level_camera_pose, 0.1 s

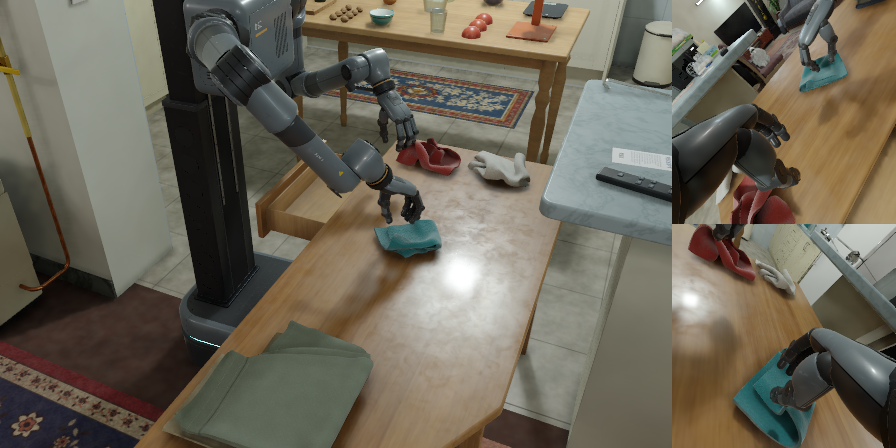R 139 870 1293, 1 100 0, 92 -1 40, 28, tips 16 24 124, 26 69 124, 6 68 124, -15 70 121. L 148 816 1581, 0 100 -1, -64 1 77, 44, tips 17 -17 124, 26 -77 125, 6 -77 125, -15 -77 121. Base. Camera 1657, -1 57 82, 100 1 0
R535718573501600500592499540028t500500500i500500500m500500500r500500500 L537704645500600499436501577044t500500500i500500500m500500500r500500500 B500500500

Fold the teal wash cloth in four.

R535717573500600501584500555028t500500499 Li500499500
